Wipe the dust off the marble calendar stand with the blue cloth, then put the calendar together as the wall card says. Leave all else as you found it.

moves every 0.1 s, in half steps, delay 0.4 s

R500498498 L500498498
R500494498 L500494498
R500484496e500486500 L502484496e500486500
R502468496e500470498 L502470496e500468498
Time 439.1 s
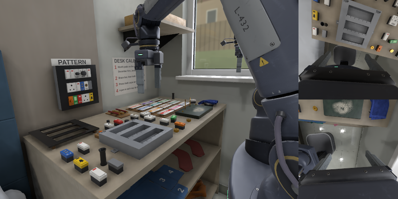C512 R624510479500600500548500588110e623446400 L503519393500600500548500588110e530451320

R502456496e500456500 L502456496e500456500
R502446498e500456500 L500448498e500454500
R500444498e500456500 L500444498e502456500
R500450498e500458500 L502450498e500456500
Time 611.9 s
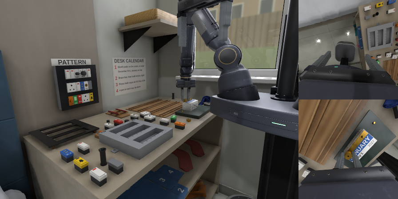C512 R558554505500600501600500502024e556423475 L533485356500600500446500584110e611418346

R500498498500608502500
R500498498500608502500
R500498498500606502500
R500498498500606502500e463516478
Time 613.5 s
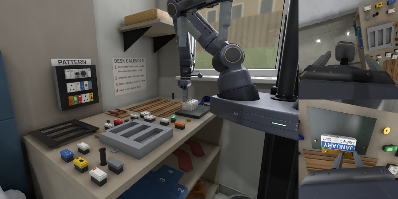C512 R558554504500600500455500411034e539430465 L533485356500600500446500584110e611418346

R502498500500392500500
R504498500500392500500
R502498500500394502500
R502498500500394502500
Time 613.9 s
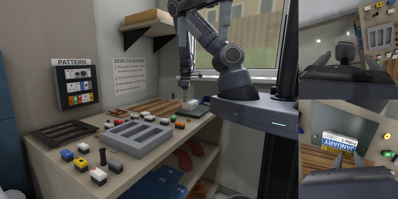C512 R557554504500600500479500402034e542429467 L533485356500600500446500584110e611418346

R502498500500392500500
R504498498502394500500
R502500498500394500500
R504500500500392500500
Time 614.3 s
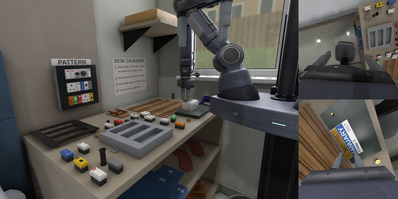C512 R557554504500600500553500415034e549425471 L533485356500600500446500584110e611418346

R502498500500394500500
R502498500500392500500
R502498498500392500500
R502498500500394500500
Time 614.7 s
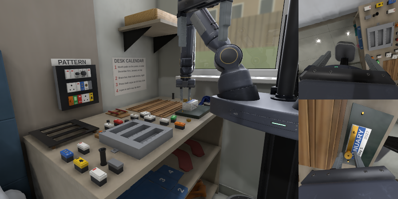C512 R558554504500600500597500476034e555423474 L533485356500600500446500584110e611418346

R504498500500392500500
R504500500500396500500
R502500500500394500500
R502498500500394502500
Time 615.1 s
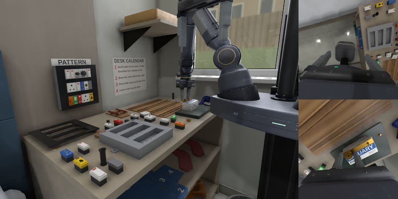C512 R557554504500600500586500550034e559422476 L533485356500600500446500584110e611418346

R502498500500392502500
R504498498500394500500
R502498498500392500483
R502498500500394500500
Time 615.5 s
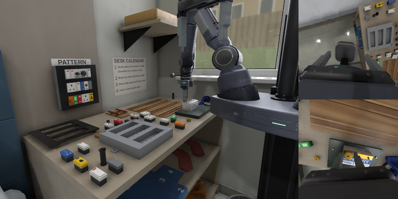C512 R558554504500600500527500596034e562422478 L533485356500600500446500584110e611418346

R502498500500400500500
R502500500500436500500
R502500500500482502500
R502500500500538502500
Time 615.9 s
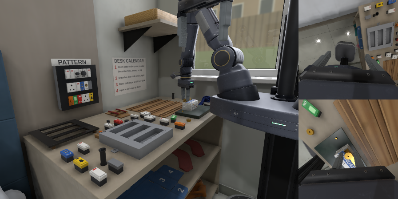C512 R557554504500600500452500588034e565421479 L533485356500600500446500584110e611418346

R502500500500584500500
R502500500500604500490
R502500500500608500500
R502500500500610500500
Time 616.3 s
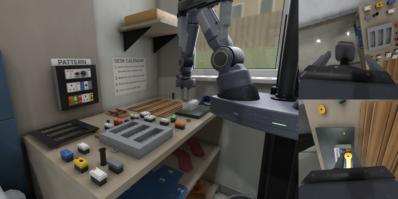C512 R557554504500600500418500557024e566421480 L533485356500600500446500584110e611418346

R504498500500608500500
R504498500500606500500
R504498498500608500500
R504498498500608500500
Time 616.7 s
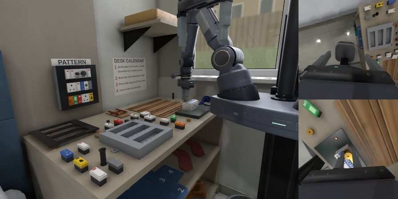C512 R557554504499600500470500595024e564422479 L533485356500600500446500584110e610418346

R502498498500602500500
R502498498500580500500
R502498498498552500500
R502498498498538500500
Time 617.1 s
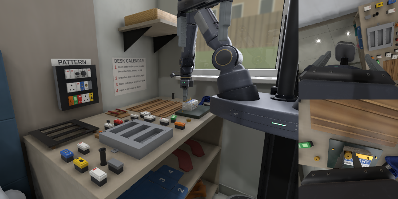C512 R557554505499600500545500589024e562422478 L533485356500600500446500584110e611418346

R502498498500534500500
R502498498500536500500
R502498498500540500500
R502498498498564500500
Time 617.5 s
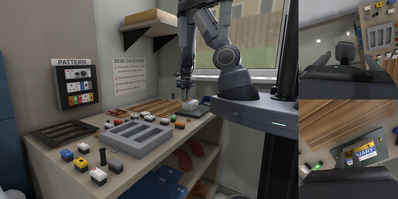C512 R558554505499600500587500550024e559422476 L533485356500600500446500584110e611418346

R502498498498588500500e475506487
R502498498500604500500
R502498498500606500500
R502498498500608500500
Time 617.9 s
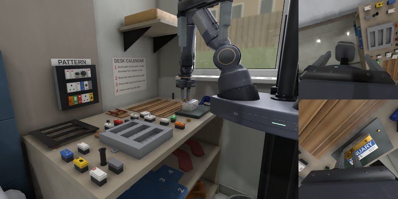C512 R558554505500600501597500525024e558423476 L533485356500600500446500584110e611418346

R500498498500600500500
R500498498500578502500
R500498498500556502500
R500498498500540502500
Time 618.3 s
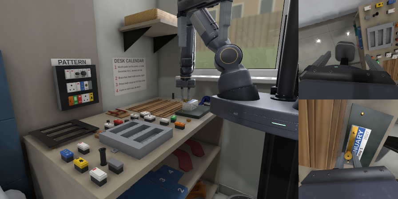C512 R558554505500600500590500457024e553424473 L533485356500600500446500584110e611418346

R502498500500484500500
R502498500500468500500
hold
hold
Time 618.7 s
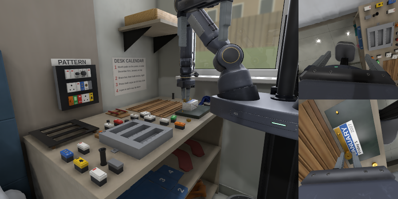C512 R558554505500600500553500415024e549425471 L533485356500600500446500584110e611418346

hold
R502498500500530500500
R502498500500560500500
R502498500500574500500
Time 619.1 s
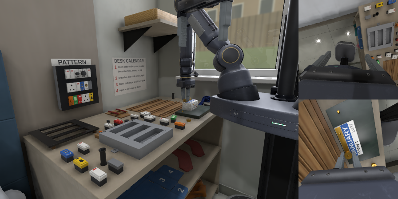C512 R558554504500600500559500419023e549425471 L533485356500600500446500584110e611418346

R502498500500576500500
R502498500500578502500
R502498500500576502500
R502498500500576500500
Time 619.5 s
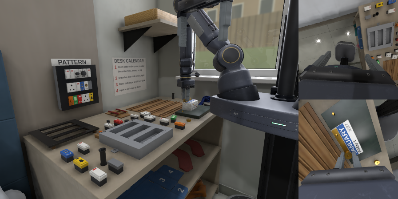C512 R558554504500600500542500409023e548426470 L533485356500600500446500584110e611418346

R502498500500572500500
R504498500502548500500
hold
R504498500500504500500
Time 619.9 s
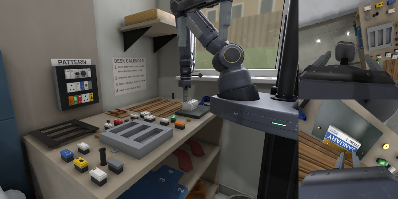C512 R558554504500600500490500401023e543428467 L533485356500600500446500584110e611418346

hold
hold
hold
hold
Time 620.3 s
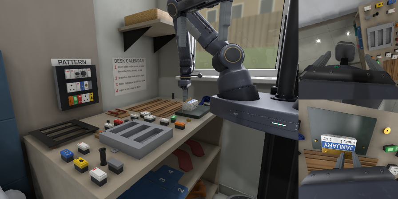C512 R558554504500600501457501410024e540430465 L533485356500600500446500584110e611418346

R504498500500502500511
hold
hold
R504498500500500500500
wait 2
R500488496500498500500
R500466492500494500500
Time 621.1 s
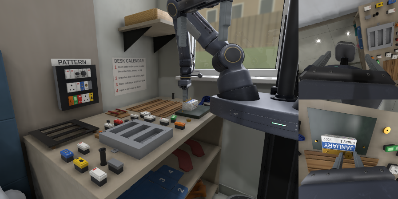C512 R558554505500600501456501410035e540430465 L533485356500600500446500584110e611418346

R496458472502484498500
R493470442504470496500
R487482419506454494500
R487492407507438490500
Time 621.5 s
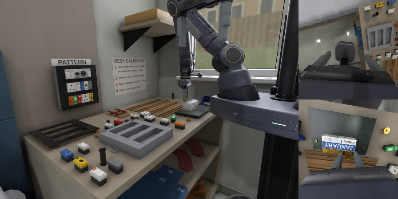C512 R558552504500600501457501410035e540429465 L533485356500600500446500584110e611418346

R484498401507426488500
R484506403507422484500
R488516405505420482500
R491532408503420480500
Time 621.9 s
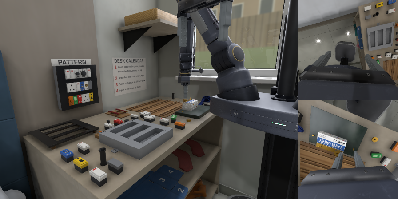C512 R555547492503600504482505402035e548421452 L533485356500600500446500584110e611418346

R495550420501424482500
R501568446499436482500
R506576470497450484500
R507566488497466490500
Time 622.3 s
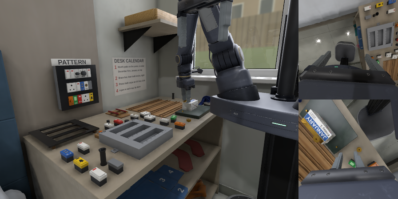C512 R552549471511598514539508408035e550421431 L533485356500600500446500584110e611418346

R508548498498482496500
R506524502498492498500
R504506502498498500500
R502498500
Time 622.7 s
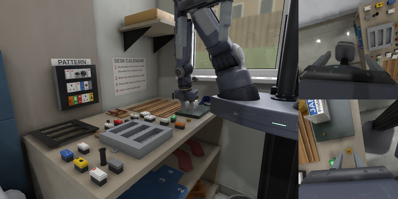C512 R552563461516597520574501433035e538430427 L533485356500600500446500584110e611418346

hold
hold
hold
hold
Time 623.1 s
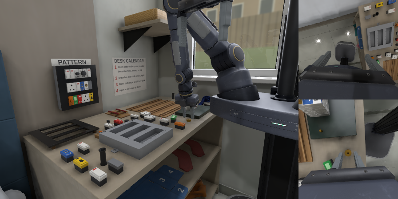C512 R553568462516597520578500437035e530436435 L533485356500600500446500584110e611418346

R502498502
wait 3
R504510502502500500500
R504522502502498500500
R504524504
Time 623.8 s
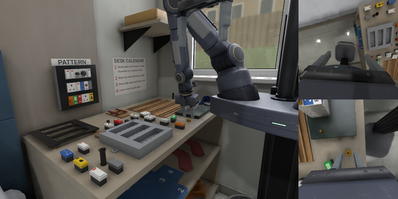C512 R553568462516597520578500437035e530435436 L533485356500600500446500584110e611418346

R504520504
R504512502
R504504500
hold
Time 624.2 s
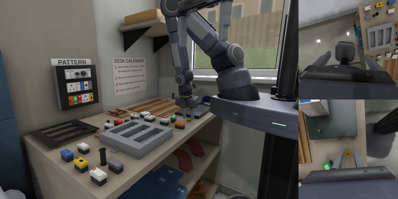C512 R553571462516596521578500438035e528438438 L533485356500600500446500584110e611418346

R504498500500500500485
hold
hold
hold
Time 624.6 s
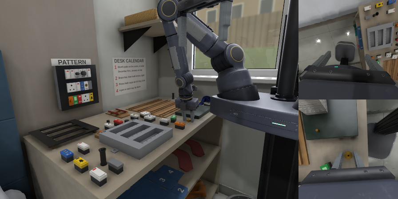C512 R554573463516596521578500438035e525441442 L533485356500600500446500584110e611418346

hold
hold
R502494500500500500495
R500474498
R498448498
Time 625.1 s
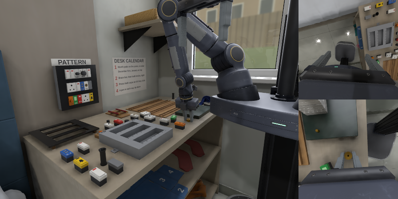C512 R554573463516596521578500438024e525441442 L533485356500600500446500584110e611418346

R496424508
R499412522e594430422
R509420550
R521432581
R530452602
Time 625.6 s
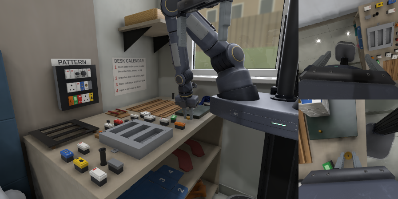C512 R553568463517596521578500438024e530436436 L533485356500600500446500584110e611418346

R535468610
R537482614502500500500
R539490616
R539496614
